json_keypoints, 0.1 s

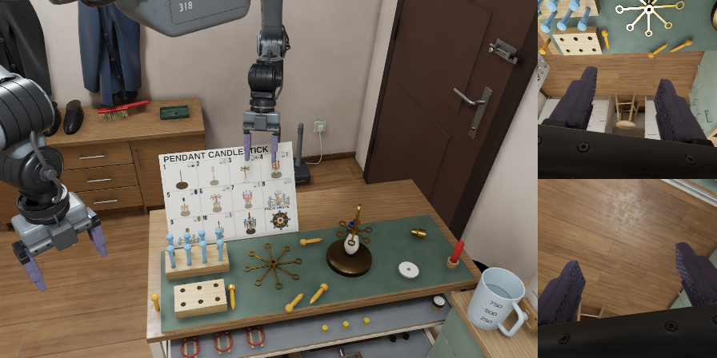R 366 -540 458, 0 0 -100, 0 100 0, 94. L 255 5 354, 27 -31 -91, 75 66 0, 60. Base. Camera 923 -629 1016, -55 55 -63, 70 72 2
{"right": {"points": [366.4, -540.4, 577.8, 366.4, -597.4, 457.9, 366.5, -483.4, 457.8]}, "left": {"points": [222.5, 41.5, 463.3, 284.7, 31.3, 353.6, 224.5, -21.6, 353.6]}, "base": [0.0, 0.0, 0.000]}

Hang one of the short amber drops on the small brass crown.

{"right": {"points": [366.4, -539.0, 577.3, 366.3, -596.0, 457.3, 366.4, -482.0, 457.3]}, "left": {"points": [222.2, 42.9, 463.5, 284.3, 32.7, 353.7, 224.1, -20.2, 353.8]}, "base": [16.8, 43.3, 0.060]}
